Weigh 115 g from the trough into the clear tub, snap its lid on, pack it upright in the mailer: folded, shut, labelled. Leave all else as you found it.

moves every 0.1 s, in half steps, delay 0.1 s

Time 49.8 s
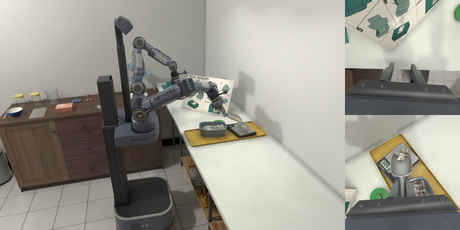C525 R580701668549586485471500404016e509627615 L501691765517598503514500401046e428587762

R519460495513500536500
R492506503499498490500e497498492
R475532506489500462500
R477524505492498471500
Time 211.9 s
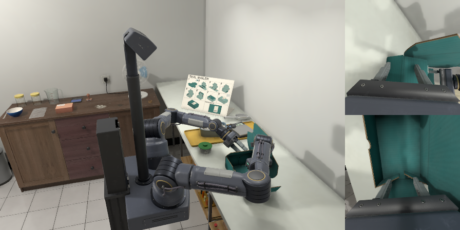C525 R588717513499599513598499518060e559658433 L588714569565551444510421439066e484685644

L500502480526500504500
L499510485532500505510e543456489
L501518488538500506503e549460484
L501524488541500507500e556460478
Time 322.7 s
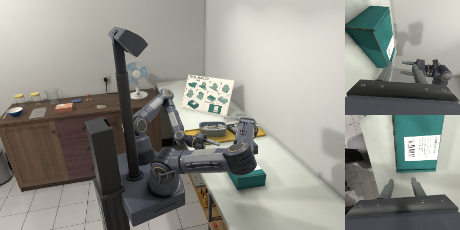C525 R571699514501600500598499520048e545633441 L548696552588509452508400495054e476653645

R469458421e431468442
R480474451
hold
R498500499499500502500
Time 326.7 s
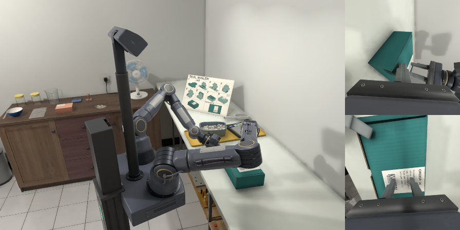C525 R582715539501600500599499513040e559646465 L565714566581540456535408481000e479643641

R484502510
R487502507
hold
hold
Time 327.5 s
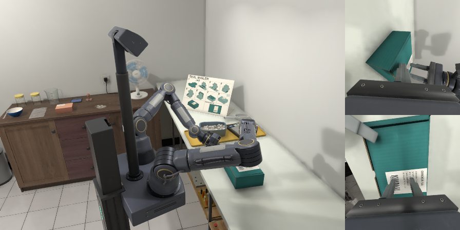C525 R580712541500600500599500513040e559644466 L566711567580540456535408481000e478642641

R459452436 L453438521500500500540
R449456420 L439438532500500500540
R447456414e451462416 L429440538500500500540
R447458414e443462419 L424442542500500500540
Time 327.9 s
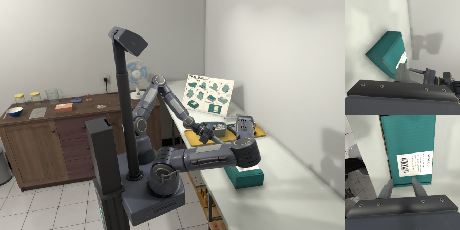C525 R572702527500600500599500512059e553636454 L556698572580541456536409481003e467629642

R447458414e435462421 L425448540500500500540
R445458414e425460423 L451466526500502500540
R449460420e425466432 L482488509500502500531
R468476448
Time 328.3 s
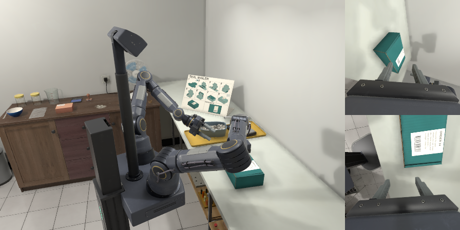C525 R560693509500600500599500512070e539628437 L543689578580541456536409480061e445622645

hold
R498498499
hold
hold
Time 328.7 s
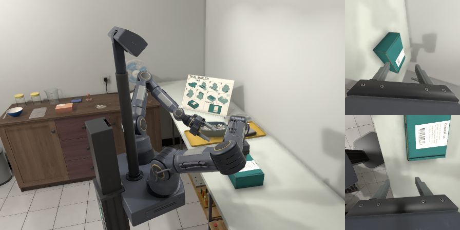C525 R558691505500600500599500512070e532625431 L544689578580541456536409480070e445623645

hold
hold
hold
hold
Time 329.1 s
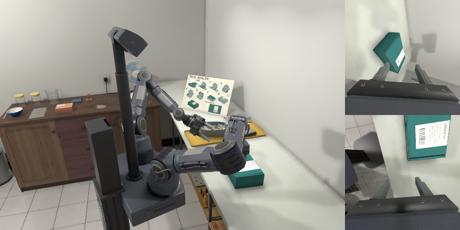C525 R558691505500600500599500512070e532625431 L544689578580541456536409480070e445623645

hold
hold
hold
hold
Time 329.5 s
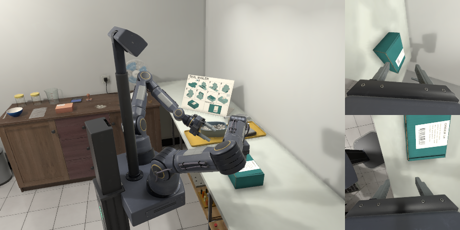C525 R558691505500600500599500512070e532625432 L544689578580541456536409480070e445623645

done
